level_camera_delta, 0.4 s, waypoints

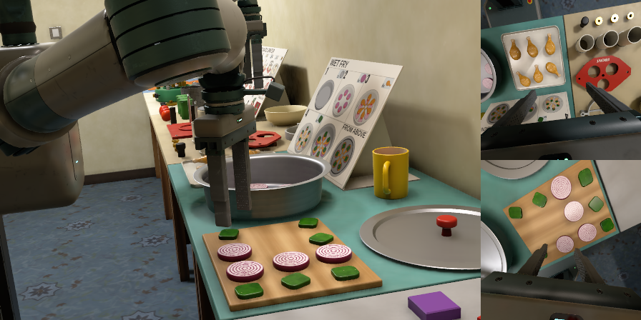R -33 305 896, 1 100 1, -42 1 -91, 69. L 22 173 1603, 0 100 0, -20 0 98, 128. Base. Camera 391, -2 24 97, 100 7 0

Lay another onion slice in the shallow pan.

R496518486499501501500 L500501501 B500500500
